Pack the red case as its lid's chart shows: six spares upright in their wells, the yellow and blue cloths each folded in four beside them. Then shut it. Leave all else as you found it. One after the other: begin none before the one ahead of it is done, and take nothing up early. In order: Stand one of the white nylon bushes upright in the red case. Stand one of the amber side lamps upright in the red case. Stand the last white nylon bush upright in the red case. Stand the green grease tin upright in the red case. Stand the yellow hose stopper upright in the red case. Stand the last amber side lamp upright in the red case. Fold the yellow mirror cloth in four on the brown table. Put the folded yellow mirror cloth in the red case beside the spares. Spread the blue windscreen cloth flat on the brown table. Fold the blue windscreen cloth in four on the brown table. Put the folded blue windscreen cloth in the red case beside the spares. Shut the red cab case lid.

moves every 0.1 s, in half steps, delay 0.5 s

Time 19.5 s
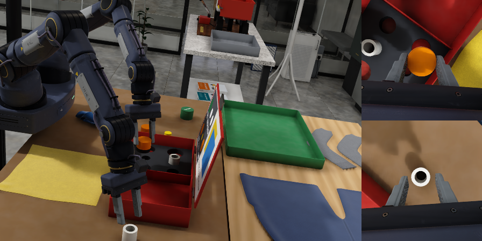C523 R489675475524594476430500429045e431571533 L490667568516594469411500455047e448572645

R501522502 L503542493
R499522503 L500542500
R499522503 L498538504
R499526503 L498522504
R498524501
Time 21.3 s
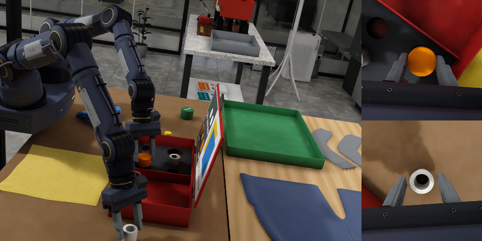C523 R490687475524594476430500429045e434578531 L492681563516594469411500455047e451583640

L498508501
L498506501
hold
hold
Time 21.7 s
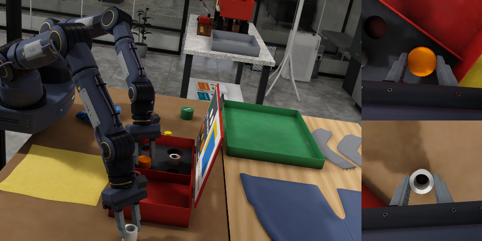C523 R490686475525594476430500429037e434578531 L492683564515594469411500455047e451584639

hold
R497470502 L499498503500500500510
R497442502 L499498503500500500508
R498426504 L497498502
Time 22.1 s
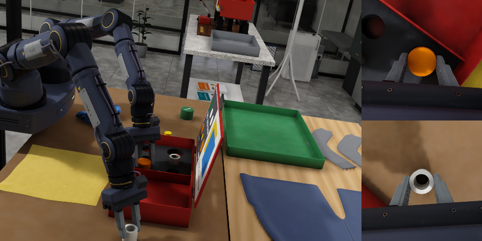C523 R490686475525594476430500429037e434578531 L492685563516594469411500455047e451586638

R501426509
R506434527
R512448552501502502500 L499494503
R520468578501504502500e517466556 L499470503
R526484598500506500500e527470566 L498444504
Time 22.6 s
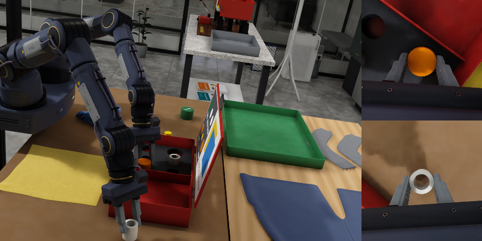C523 R490681475525594476430500429037e432574532 L492685564515594470411500455047e451586638

R526494605500506500500e526476569 L502428513
R525494608500504500500 L504432528500498500500
R526494605500504500500 L514452558500496500500
R527496604500506500500 L522472586500494500500
